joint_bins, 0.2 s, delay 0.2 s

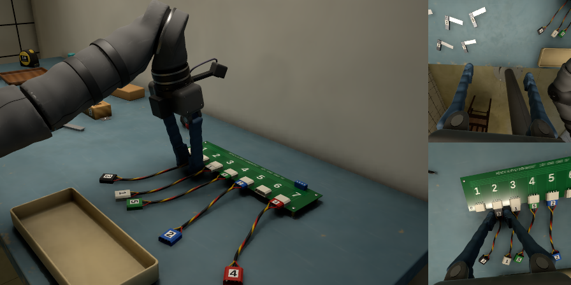R joints 42 -11 20 75 21 -126 43, 657 -276 22, 18 -6 -98, -27 -96 0, 19. L joints 94 24 -81 100 138 -124 98, 489 46 254, 0 0 -100, -38 -92 0, 124. Camera 121 -682 359, 77 50 -40, 55 -84 0

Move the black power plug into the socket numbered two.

130 130 128 123 128 131 128 0 128 128 128 128 128 128 128 255
